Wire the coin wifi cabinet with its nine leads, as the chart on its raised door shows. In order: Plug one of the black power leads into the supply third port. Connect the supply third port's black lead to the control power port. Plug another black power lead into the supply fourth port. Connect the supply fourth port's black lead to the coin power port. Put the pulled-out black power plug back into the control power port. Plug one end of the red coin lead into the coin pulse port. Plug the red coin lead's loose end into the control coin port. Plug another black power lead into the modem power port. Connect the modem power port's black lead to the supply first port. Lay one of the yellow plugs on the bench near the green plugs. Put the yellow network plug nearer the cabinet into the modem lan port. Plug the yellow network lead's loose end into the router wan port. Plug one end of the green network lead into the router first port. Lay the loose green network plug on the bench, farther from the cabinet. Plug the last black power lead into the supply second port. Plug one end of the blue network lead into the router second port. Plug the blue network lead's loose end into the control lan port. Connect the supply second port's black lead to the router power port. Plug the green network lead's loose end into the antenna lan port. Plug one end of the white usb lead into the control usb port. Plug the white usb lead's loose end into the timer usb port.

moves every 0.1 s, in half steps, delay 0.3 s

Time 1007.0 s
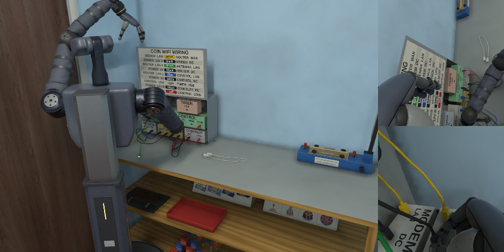C520 R428675769533571562412499548000t517538624i516559625m506545563r490544556l478542551e477652664 L422537691483597515402486485096t515512623i521394624m504394625r487393622l472396602e353533651

R515504516
R519506514
R522504514
R521504513
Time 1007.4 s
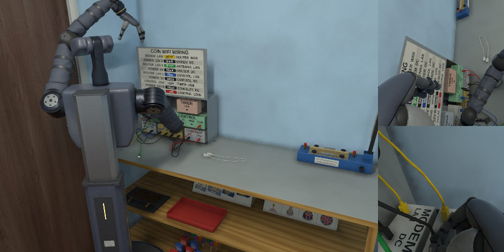C520 R428675769533571562412499548000t518538624i517558625m506545563r490544556l478542551e477652665 L422536691483597515402486485096t515512623i521394624m504394625r487393622l472396602e354533651

R513502509
R505502504
R503502503
hold
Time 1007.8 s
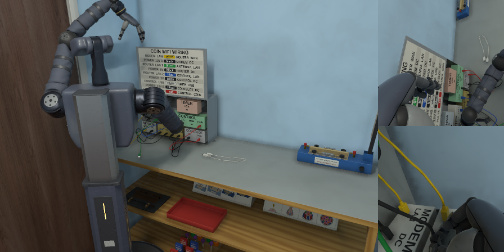C520 R428675769533571562412499548000t518538624i517558625m506545563r490544556l478542551e477652664 L422537691483597515402486485096t515512623i521394624m504394625r487393622l472396602e354533651

hold
hold
Rt501517493i503483493
Rt501500500i500499500
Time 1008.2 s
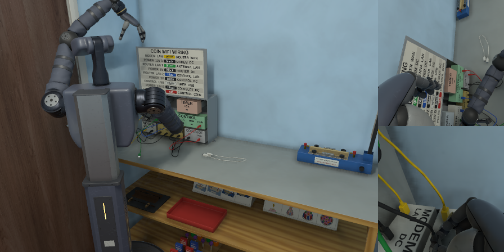C520 R427675768534571562413500548000t517538624i516558625m506545563r490544556l478542551e477653664 L422537692483597515402486485096t515512623i521394624m504394625r487393622l472396602e354533652

Rt500499500i500501500
Rt500497500i499502500
Rt499497500i499503500
Rt499491500i499507500m500500502r500499502l500499501
Rt498491500i499509499m500497504r500496504l501497503
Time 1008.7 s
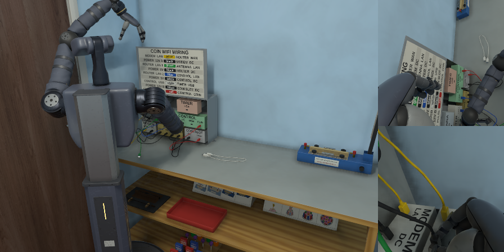C520 R428675769534571562413500549002t518536624i516561626m506545563r490544556l478542551e477653664 L422537692483597515402485485096t515512623i521394624m504394625r487393622l472396602e354533651

Ri499505499m500500505r500499504l500499504
Ri500501500m500499507r500498504l500499503
Rm500500506r500500506l500501504
R497496497m500500502l501499504
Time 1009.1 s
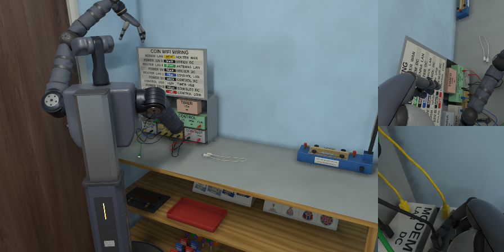C520 R428675769534571562413500549013t516528624i515569625m506543566r490541559l478540553e477653664 L422537692483597515402485485096t515512623i521394624m504394625r487393622l472396602e354533651

R494488489m500500502r500500504l501499504
R490480481493502502500m500500502
R487472475482504508500
R484468476474506515500m500501502
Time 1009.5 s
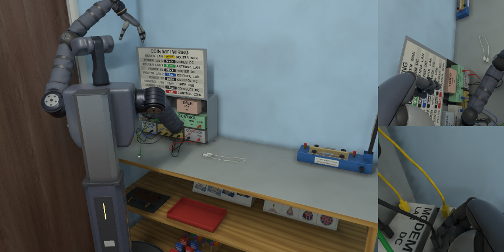C520 R428674769534571562413500549015t516526624i516569625m506543571r490541565l479540558e477653664 L422537692483597515402485485096t515512623i521394624m504394625r487393622l472396602e354533651

R484472478471508518500
R486478480467510519500
R487482478465510519500
R490484478466510518500
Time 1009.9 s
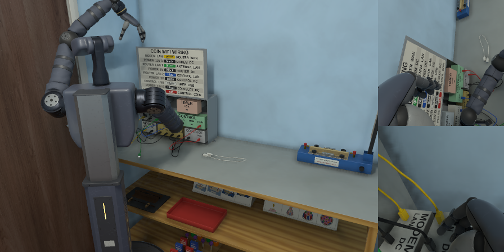C520 R425669763531581550414500552015t516526624i516569625m507543574r490540566l479539559e475650667 L422537692483597515402485485096t515512623i521394624m504394625r487393622l472396602e354533651

R488488477467510516500
R488494477467514514500
R487498475465518507500
R487504475466520502500
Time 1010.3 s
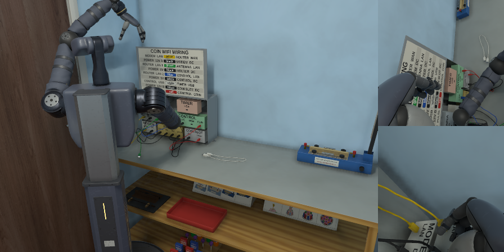C520 R422666758521594527418502558015t516526624i516569625m507544574r490540566l479539559e471646671 L422537692483597515402485485096t515512623i521394624m504394625r487393622l472396602e354533651

R488508477465520501500
R490512478465520501500
R491514477466520500500
R493516475469520499500e482486511
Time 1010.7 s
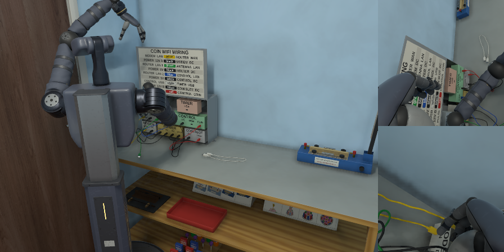C520 R419667751518598500426514566015t516526624i516569625m507544574r490540566l479539559e466643674 L422537692483597515402485485096t515512623i521394624m504394625r487393622l472396602e354533651

R493516475471524494500e491480513
R494514476474526488500e495474515
R495512475475526486500e497474513
R497512473475526486500e498472514
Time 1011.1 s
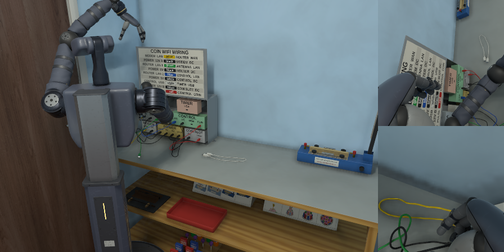C520 R417670745516595473437531571015t516526624i516569625m507544574r490540566l479539559e462639677 L422537692483597515402485485096t515512623i521394624m504394625r487393622l472396602e354534651

R497514473475528486500e499472513
R500514473476528485500e498472511
R501512472478528483500e494476510
R500510473482528481500e493480508
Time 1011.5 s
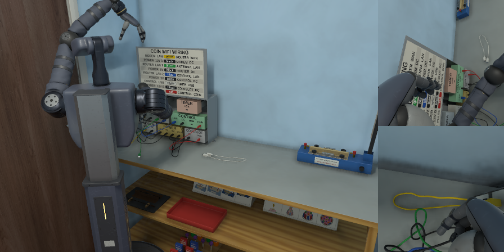C520 R416673738518585450459553574015t516526624i516569625m507544574r490540566l479539559e461633680 L422537692483597515402485485096t515512623i521394624m504394625r487393622l472396602e354534651

R499510470486528480500e496484507
R499510470488528477500e499482507
R501510469488530477500e496480510
R502510470488530477500e496480507
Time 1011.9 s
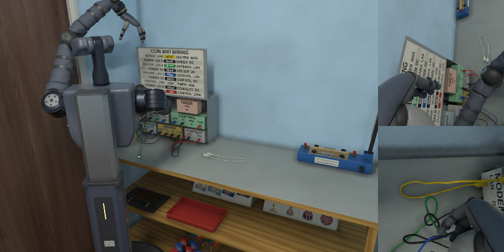C520 R416675732517575436479566572015t516526624i516569625m507544574r490540566l479539559e461629681 L422537692483597515402485485096t515512623i521394624m504394625r487393622l472396602e354533651

R502510470490528475500e493480508
R502508470490528475500e492480506
R502508470491530474500e489480506
R503508469494530473500e495480506
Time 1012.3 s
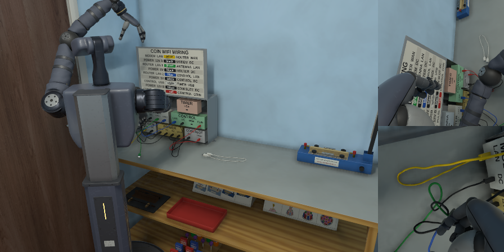C520 R417677725514567427507573568015t516526624i516569625m507544574r490540566l479539559e460625683 L422537692483597515402485485096t515512623i521394624m504394625r487393622l472396602e354534651

R502508467498528475500e500482506
R503506469500526473500e499480504
R503508469501526472500e492480506
R502508467501528472500e489482506
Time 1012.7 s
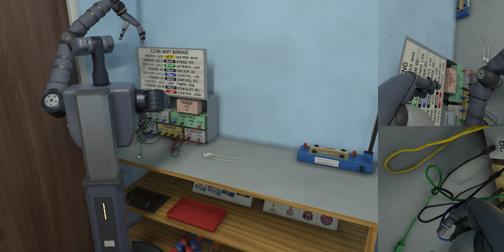C520 R417678718510560421535572560015t516526624i516569625m507544574r490540566l479539559e459621684 L422537692483597515402485485096t515512623i521394624m504394625r487393622l472396602e354534651

R502508467501528472500e492478503
R503506469501528472500e489478504
R503508469501526472500e483480504
R503508469504526471500e483480504
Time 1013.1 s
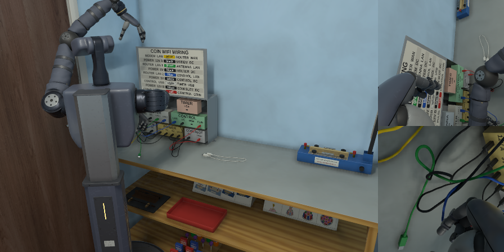C520 R417680711506559420561562550015t516526624i516569625m507544574r490540566l479539559e458616685 L422537692483597515402485485096t515512623i521394624m504394625r487393622l472396602e354534651

R501510469506526471500e482482503
R501510469509524471500e482488503
R501512469509524471500e484488500
R502512470509524471500e484498500
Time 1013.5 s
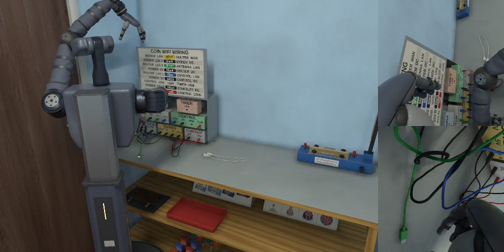C520 R418682705503561421581545537015t516526624i516569625m507544574r490540566l479539559e455612686 L422537692483597515402485485096t515512623i521394624m504394625r487393622l472396602e354534651

R502516470509524471500e483508498
R502520473509526471500
R501524480509524471500
R499522486508520475500
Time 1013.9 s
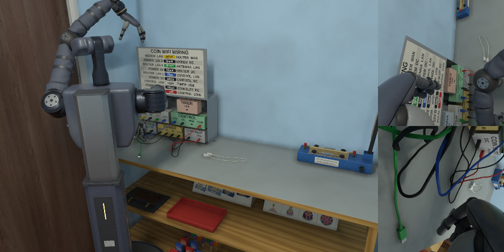C520 R418685698502566425594524524015t516526624i516569625m507544574r490540566l479539559e451612686 L422537692483597515402485485096t515512623i521394624m504394625r487393622l472396602e354534651

R499518492506516481500e474512496
R500512497503510487500e480502496
hold
hold
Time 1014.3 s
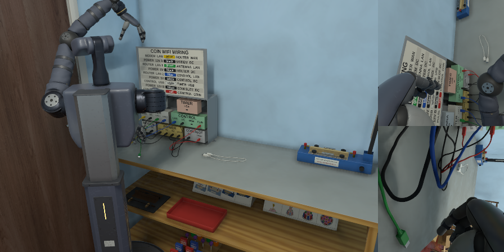C520 R419689694503570429600504509015t516526624i516569625m507544574r490540566l479539559e447615685 L422537692483597515402485485096t515512623i521394624m504394625r487393622l472396602e354534651

hold
R500506500
R500516497
R498534493502498501500e498532493
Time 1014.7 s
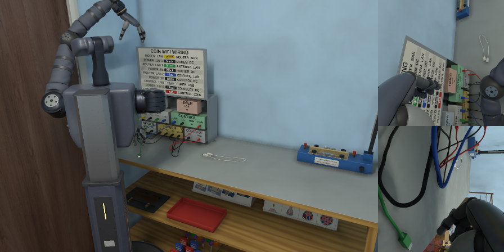C520 R419691694504571429600500505015t516526624i516569625m507544574r490540566l479539559e445616685 L422537692483597515402485485096t515512623i521394624m504394625r487393622l472396602e354534651

R498548493502496501500e499546486
R500552494502496501500e495548485
R498546493e492542485
R498536493503498500500e495532488
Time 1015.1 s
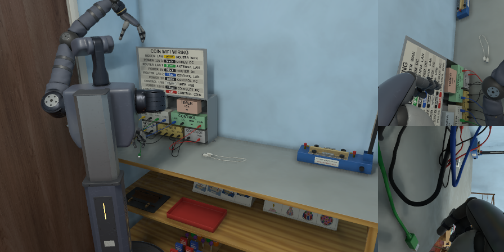C520 R418697693505571430600500507015t516526624i516569625m507544574r490540566l479539559e445622683 L422537692483597515402485485096t515512623i521394624m504394625r487393622l472396602e354534651

R498524496e498522490
R500512497e500514494
R501506498e501508496
hold
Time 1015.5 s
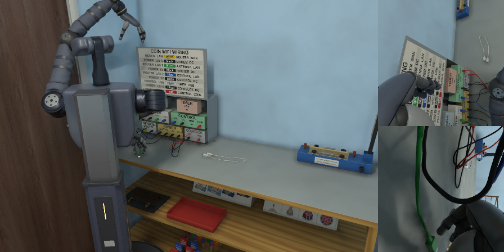C520 R418705692506572431600500508015t516526624i516569625m507544574r490540566l479539559e443629680 L422537692483597515402485485096t515512623i521394624m504394625r487393622l472396602e354534651

R500502500
hold
hold
R498500499497500500500t499503500i499496500
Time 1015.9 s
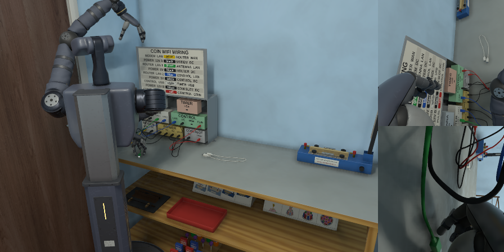C520 R418706692506572431600500508015t516526624i516569625m507544574r490540566l479539559e443630680 L422537692483597515402485485096t515512623i521394624m504394625r487393622l472396602e353533651

Rt500504500i500495500
Rt500504500i500495500
Rt500504500i501494500
Ri501495500
Rt499503500i500494500
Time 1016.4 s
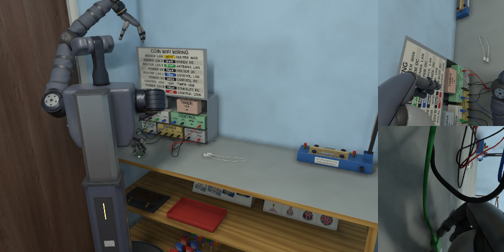C520 R418706692506571430600500509009t515530624i515564626m507544574r490540566l479539559e443630679 L422537692483597515402485485096t515512623i521394624m504394625r487393622l472396602e353533651

Rt500504500i501494500
Rt500504499i500495498
R500496500t501513496i502487495m500500497r500500498l500500498
R500488500t503521492i504479491r500500497e505486507
